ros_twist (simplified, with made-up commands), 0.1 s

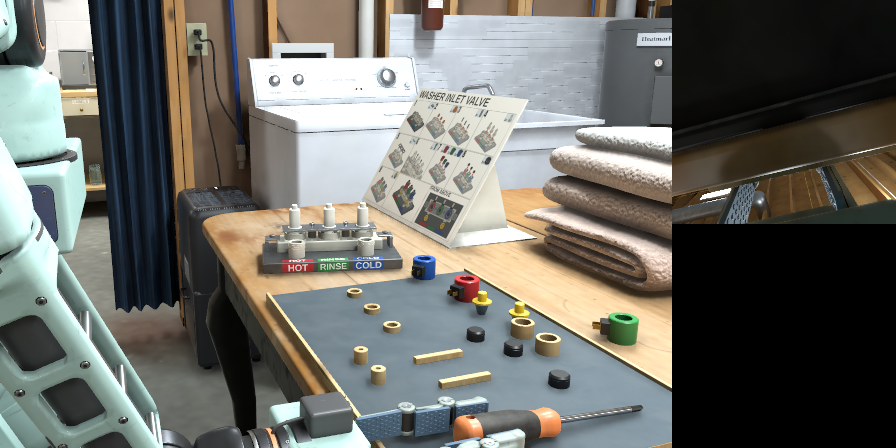R 437 -298 786, 100 4 -3, -4 100 0, 46. Camera 160 -765 1112, 28 93 -25, 96 -29 0

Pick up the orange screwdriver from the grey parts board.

twist: {linear: {x: 0.000, y: 0.000, z: 0.000}, angular: {x: -0.03, y: -0.08, z: 0.00}}
gripper: {position: 0.006}
